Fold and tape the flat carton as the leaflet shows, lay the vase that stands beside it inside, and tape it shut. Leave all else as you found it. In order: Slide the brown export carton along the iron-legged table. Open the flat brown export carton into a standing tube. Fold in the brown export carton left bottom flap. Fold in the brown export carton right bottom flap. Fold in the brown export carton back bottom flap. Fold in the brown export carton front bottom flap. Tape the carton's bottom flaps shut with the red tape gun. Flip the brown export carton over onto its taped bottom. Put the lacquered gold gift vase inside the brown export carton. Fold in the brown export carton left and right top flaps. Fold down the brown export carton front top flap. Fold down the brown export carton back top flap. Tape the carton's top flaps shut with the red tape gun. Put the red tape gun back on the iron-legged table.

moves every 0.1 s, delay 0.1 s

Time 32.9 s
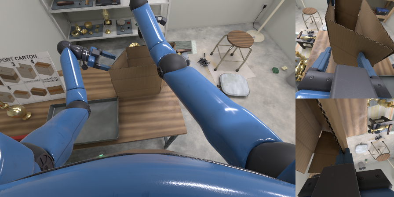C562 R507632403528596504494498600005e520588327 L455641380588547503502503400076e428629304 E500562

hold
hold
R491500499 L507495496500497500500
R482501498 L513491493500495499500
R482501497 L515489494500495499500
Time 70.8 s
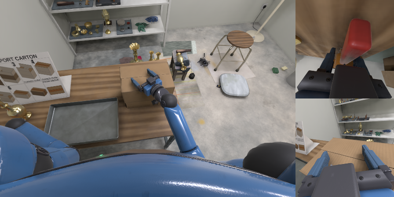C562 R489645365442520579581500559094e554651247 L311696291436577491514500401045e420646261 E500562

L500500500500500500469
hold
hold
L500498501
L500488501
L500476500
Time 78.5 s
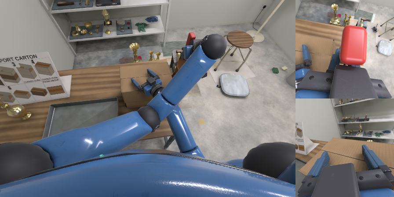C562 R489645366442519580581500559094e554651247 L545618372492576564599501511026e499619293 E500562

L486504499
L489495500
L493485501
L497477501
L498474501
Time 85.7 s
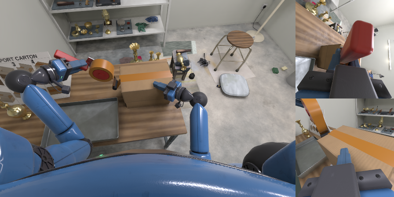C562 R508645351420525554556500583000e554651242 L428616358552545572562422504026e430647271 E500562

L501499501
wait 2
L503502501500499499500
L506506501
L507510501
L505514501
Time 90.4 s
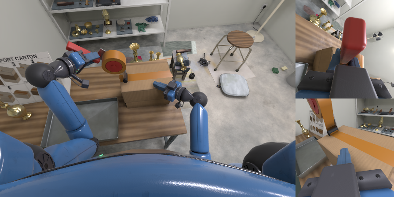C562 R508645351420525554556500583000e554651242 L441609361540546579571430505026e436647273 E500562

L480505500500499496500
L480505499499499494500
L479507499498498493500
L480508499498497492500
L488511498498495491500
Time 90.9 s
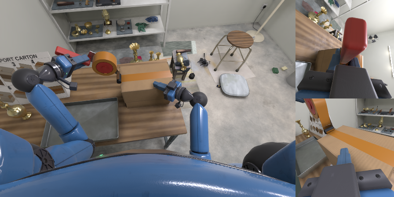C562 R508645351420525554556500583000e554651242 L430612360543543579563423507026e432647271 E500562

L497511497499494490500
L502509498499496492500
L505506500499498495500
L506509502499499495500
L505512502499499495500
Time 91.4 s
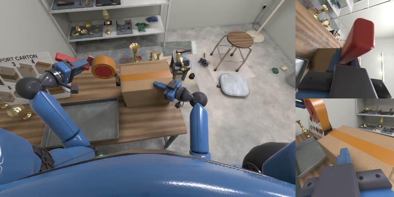C562 R508645351420525554556500583000e554651242 L429617359541541581554417514027e436649264 E500562

L504516502
L505519502
L505519501
L505519501
L504518501
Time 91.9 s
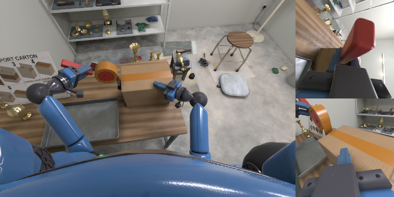C562 R509645351420525554556500583000e554651242 L429627359541541581553417516026e440650258 E500562

L504514502
L502502502500501502500
L500489502500503509500
L495481503500504513500
L491480503499503513500
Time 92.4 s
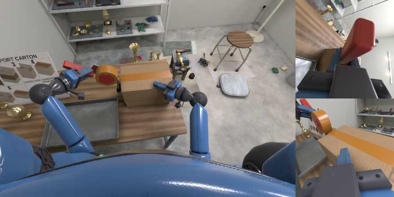C562 R508645351420525554556500583000e553651242 L428629359539546580562423514026e440650257 E500562

L493487502499502507500
L497495502
hold
hold
L487488500501499501500
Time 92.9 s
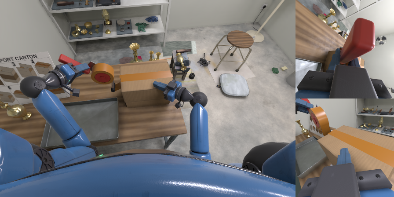C562 R508645351420525554556500583000e554651242 L426624360536550579569429513026e436649264 E500562

L472479499502498502500
L468480499502498504500
R501507500 L470488499501498507500
R509496495 L475496497501499511500
R518484491498500498540 L478502496500499515500
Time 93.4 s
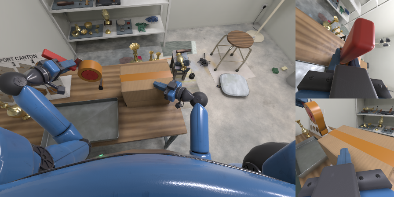C562 R509645350420526554556500583000e554651242 L412617359529552580576436514026e429647270 E500562

R521477495500500499540 L479506493499500519500
R522480501500500499540 L478508489498500521500
R523486511501499499540 L474511486496501524500
R525492521502498499540 L469513484494502527500
R530497527502495498540 L466514481491504528500
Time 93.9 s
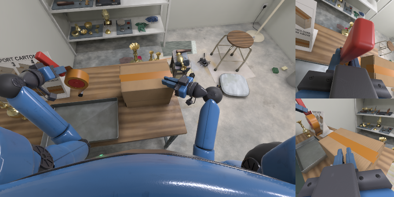C562 R521636352420527553555499584019e554651247 L398622353505563577596475515026e428647270 E500562

R536500528502492498540 L464515477489505529500
R541506525502488499540 L461517472486506529500
R541515521501484500539 L459519469484507527500
R534526519499482499500 L458522467481508524500
R526535518496482498500 L457525465479508522500
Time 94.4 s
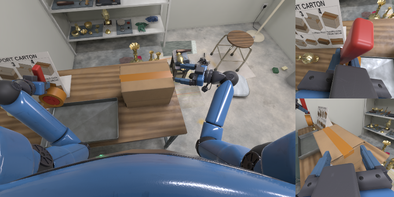C562 R541640365410527535535495594091e563647271 L376632339475575560595531502026e428647266 E500562

R514541516495482496500 L456527465479507519500
R503543514495482495500 L456529465478505517500
R493540508497481495500 L455531464476505515500
R488535501499481497500 L454533462475505514500
R490523497500486498500 L454533461474506513500
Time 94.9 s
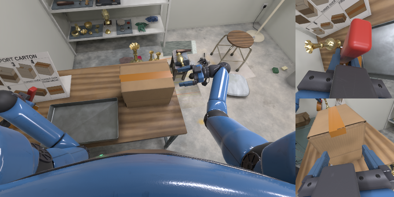C562 R545662372406534499499500600094e572635296 L352649320454583531579555471026e428648262 E500562

L455533461472508512500
R500501499 L457531464471511510500
L459531467471514509500
R500501499500500500500 L462530472473517507500
L467529477475519504500
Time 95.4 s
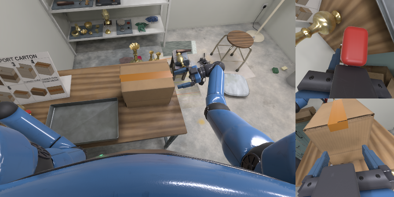C562 R543666372407535491490500600094e573630303 L328667301441580500557542430026e426648261 E500562

R501500500 L472526481477518502500
L476523484480517501500
L480521487483517500500
L483518489486515500500
L489511493491510500500
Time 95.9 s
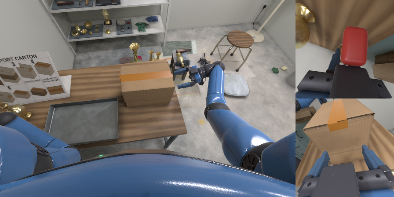C562 R543666371407535491490500600094e573630303 L314682292438578491528511405026e421647261 E500562

L496503497496504501500
hold
L501498500499500501500
L500498500499500501500
L500498500
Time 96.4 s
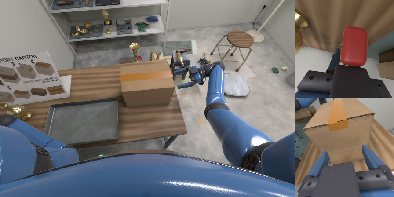C562 R543666371407535491490500600094e573630303 L311684291438578490522505403026e419646261 E500562

hold
R500500499
hold
R501500499
L501498500499500502500
hold
R502496502501501499500 L503494501500499502500
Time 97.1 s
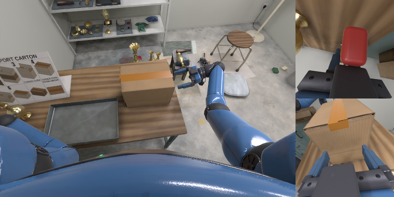C562 R543666371407535491490500600094e573630302 L311684291437577490522505403026e420646261 E500562

R507484508503505496500 L510484505499496504500
R511473513506509492500 L518475509499493507500
R510465515506512490500 L524469511500492508500
R504461513504514491500 L527466513501492509500
R493460508501516492500 L530465516503491510500
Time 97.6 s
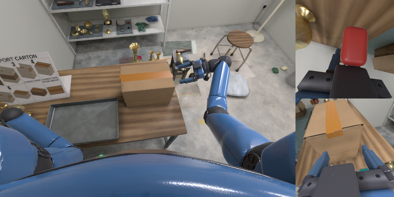C562 R546655376411545505502494600094e572633298 L318675294433572484530507405026e424647261 E500562

R479463502498518492500 L534464520505490510500
R465472494495518495500 L538465524507491510500
R455482487495518497500 L541466529510492509500
R450491481498517499500 L543469533512494508500
R449495477501516502500 L544472536513496506500
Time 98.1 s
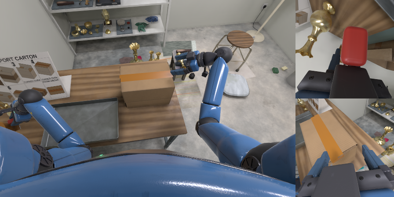C562 R533639376424557530534496594094e563641288 L338656306425562479544524414026e432649263 E500562

R450495476506516506500 L545475538514497504500
R452494478510516509500 L545477540515498503500
R455494483511517512500 L546480542516500502500
R460497489510516515500 L547481542516501501500
R468503495509513516500 L548481542516502499500
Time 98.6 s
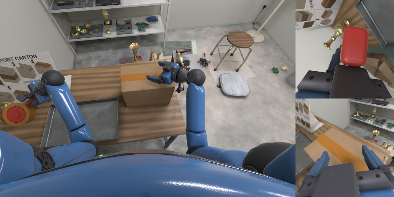C562 R505635365432543559563492577094e552650261 L363644328422562493546550427026e437648269 E500562

R476509499507510514500 L549481542516503498500
R485515501504506510500 L550481540516502498500
R492519502502503506500 L551481538516502497500
R497519501 L552480536516503496500
R499518500 L553479534516503495500
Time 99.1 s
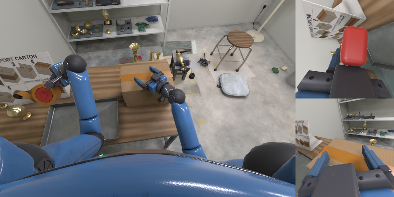C562 R493641364436522574576500565094e554651247 L389634350425564515547568444026e442645279 E500562

R501515500 L555478532516502494500
R501511499 L556477530516502493500
R501511499 L556477527515501492500
L558478526515501491500
R500511500 L559477525515501490500
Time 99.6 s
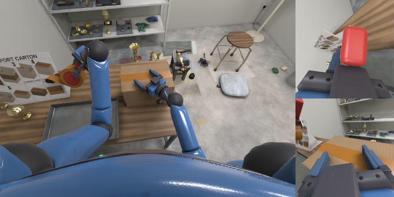C562 R493645364436519575576500565094e554651247 L419622367435566537556575465026e451641290 E500562

R500511500497500498500 L559477522514501489500
L560477519514500488500
L561477517514500487500
L561477514512499486500
L562477512511499485500
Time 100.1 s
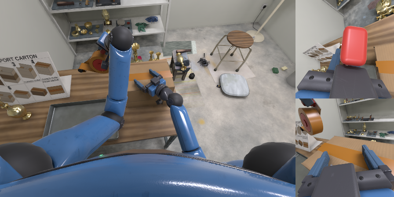C562 R493645364436519575576500565094e554651246 L452610377450566556572567485026e464634298 E500562

L563479509510499484500
L564481507509499484500
L564481505507498484500
L564483502506498483500
L562485499504498483500
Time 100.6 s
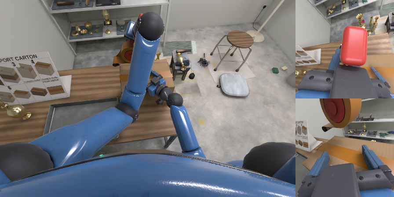C562 R493645364436519575576500565094e554651246 L486599381469568566590544497026e480624303 E500562

L560488497502498484500
L557490496501498484500
L554491494500498485500
L549493492499498487500
L543494492498498489500
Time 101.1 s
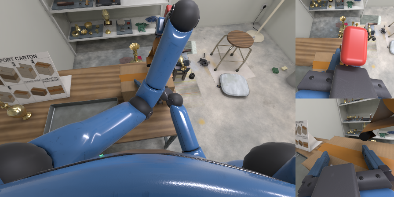C562 R493645364436519575576500565094e554651246 L518593379487573568599514503026e494614303 E500562

L539495491497498490500
L536496491497498490500
L535497490497498491500
L530496492498499492500
L517497496499499495500
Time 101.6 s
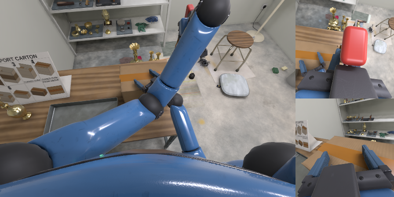C562 R493645364436519575576500565094e554651246 L540591373499577563600496507026e503607301 E500562

hold
hold
hold
hold
L500500501501500499500
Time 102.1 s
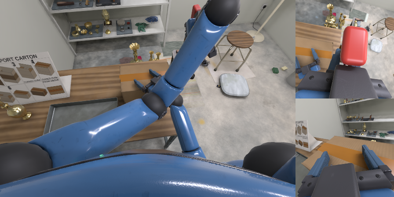C562 R493645364436519575576500565094e554651246 L544590372501578562599492508026e505605301 E500562

L499500501
hold
L499499502500500499500
hold
hold
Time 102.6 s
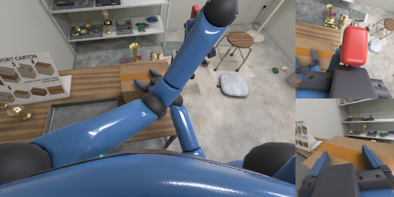C562 R493645364436519575576500565094e554651246 L544591372502578563599491508026e504606301 E500562

L503514501500500502500
L506528501500500504500
L507534501500499505500
L506532502500499504500
L503531502500499503500
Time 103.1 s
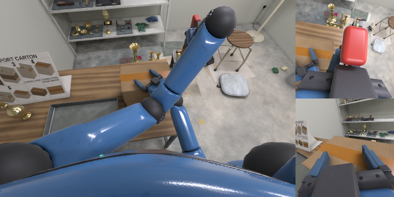C562 R493645364436519575576500565094e554651246 L546601372497578563600496509026e504610298 E500562

L501530501500499503500
L500528501499499503500
L498525501499499503500
L494519501500500502500
L490512500500501502500
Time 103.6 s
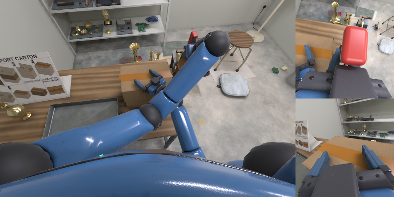C562 R493645364436519575576500565094e554651246 L547617372491578562599503511026e501616294 E500562

L487505499500502502500
L487501499499502502500
L490500500499501503500
L493501501
hold
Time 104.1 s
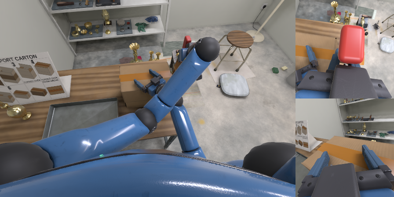C562 R493645364436519575576500565094e554651246 L542620372493578563600502508026e496621292 E500562

hold
L495492501
L495484501
L494480501
L494481501500500504500
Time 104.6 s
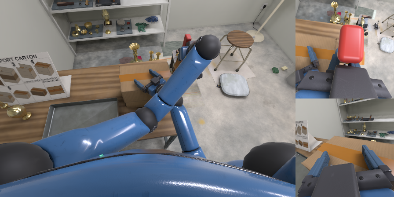C562 R493645364436519575576500565094e554651246 L542617372493578562600503508027e497620293 E500562

L493481501
L493481501499499504500
L493482501499499503500
L493483500500500503500
L492485500500500502500
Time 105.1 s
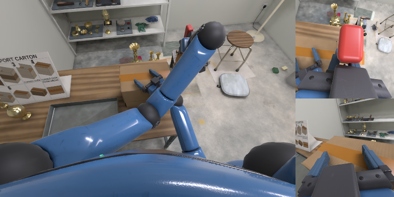C562 R493645364436519575576500565094e554651246 L541607371495578562600501508027e499615296 E500562

L492487500500500501500
hold
L496498501
hold
L498500501
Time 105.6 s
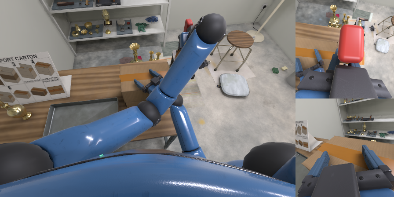C562 R493645364436519575576500565094e554651246 L540602371496577563600499507026e500614297 E500562

L497499501499500502500
L494496500500500500500
L490494499500500498500
L486496498501500497500
L483499497502499496500
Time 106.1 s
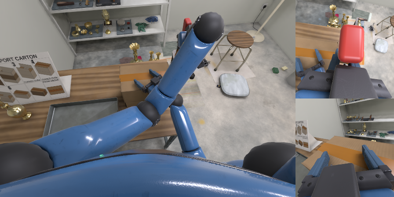C562 R493645364436519575576500565094e554651246 L538601371498577563600497507026e499615298 E500562

L480502496502499496500
L478502497502500496500
L481491498506501498500
L485479499510501502500
L484477501510501505500
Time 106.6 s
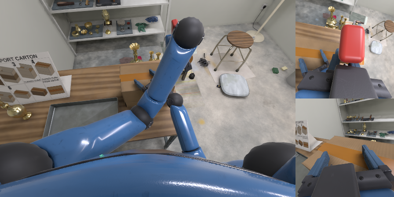C562 R493645364436519575576500565094e554651246 L528599368504573568599489506026e493621296 E500562

L478484503508502508500
L469493506507503512500
L462499509505503515500
L456502509504503518500
L452503508503503520500
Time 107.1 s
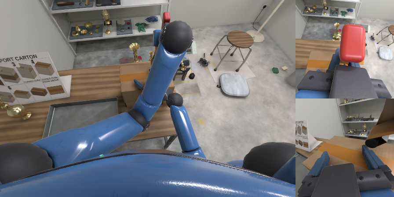C562 R493645364436519575576500565094e554651246 L513592370494562578600509501026e489625295 E500562

L446506506501503522500
L441507503499503524500
L438510501496502526500
L436513498493501526500
L436516496490501525500
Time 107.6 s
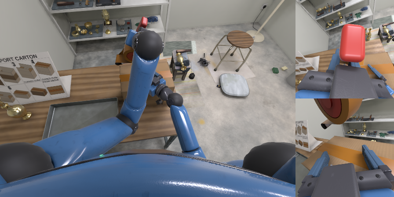C562 R493645364436519575576500565094e554651246 L483596372472555579586551495026e477633293 E500562

R500509500 L436518493488501524500
R501497500 L437520490486501522500
R502483501498499497500 L438523487484500520500
R505470503501499497500 L440525484482500518500
R509468502502499496500 L442526480481500516500
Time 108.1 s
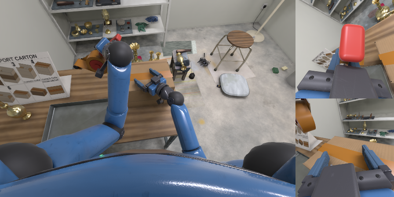C562 R493642364436521574576500565094e554651247 L448607367450556566557579476026e461640287 E500562

R514467501502499495500 L443527476480500514500
R518466501503498494500 L445528473480500512500
R523468500503495491500 L447530471480499510500
R528472498502492487500 L449531470480499509500
R532484495499488484500 L451531469480499507500
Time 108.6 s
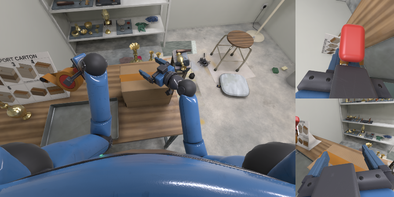C562 R502624365435525572572488569094e552651255 L416622354435563544537576446026e449646277 E500562

R534499494497483482500 L452531466480499505500
R535516497494479482500 L454531464480500504500
R537529502492477484500 L455531463481500503500
R539533511491477489500 L455531463482500503500
R542533519490480492500 L455531463483500502500
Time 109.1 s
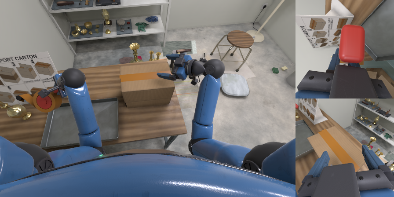C562 R521627363427551546539476589094e557647274 L389640336430569520531554422026e443650263 E500562

R543531524491484495500 L456531464484500502500
R542530525492486499500 L454531465485501502500
R535534520492487503500 L453530467486502501500
R525538513492488507500 L452529469487502502500
R512540502493489511500 L450528472487503503500
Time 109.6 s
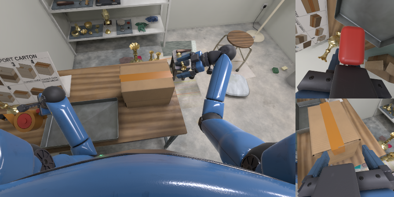C562 R542645375420559512507490599094e568636295 L363658317429571502528530409026e442651254 E500562

R502539493494490514500 L449526474488504502500
R494536487495492514500 L449523477490504502500
R492530485496494513500 L450520478490504503500
R495517489498497508500 L454517479491505503500
R499505496 L459514481493504503500
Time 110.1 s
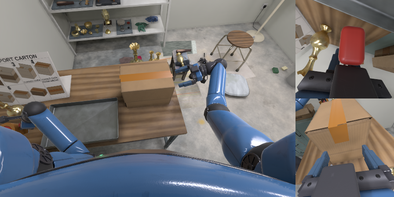C562 R544664371407537491490500599094e573630302 L335672303427568493519511402026e437650255 E500562

L463511482494503503500
L467509483494503503500
L469508484494503503500
L472508485495503503500
L483503491497502502500
